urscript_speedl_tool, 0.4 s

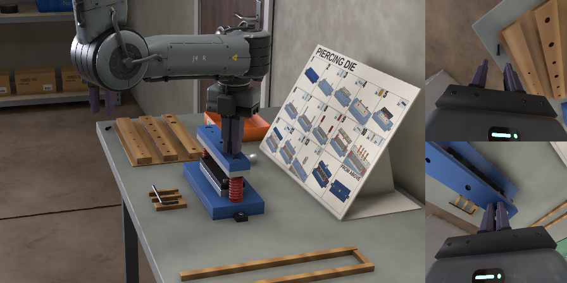R 46 469 1215, 0 100 0, 91 0 -41, 9. L -290 541 1661, -1 100 0, 91 0 -42, 36. Base. Camera 605, 0 35 94, 100 -1 0

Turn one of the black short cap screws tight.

speedl(in_tool([0.000, 0.002, 0.000, 0.00, 0.00, 0.78]), a=5) # right
rq_move(255) # right
speedl(in_tool([0.000, 0.000, 0.000, 0.00, 0.00, 0.00]), a=5) # left
rq_move(156) # left
set_base([0.000, 0.000, 0.000])
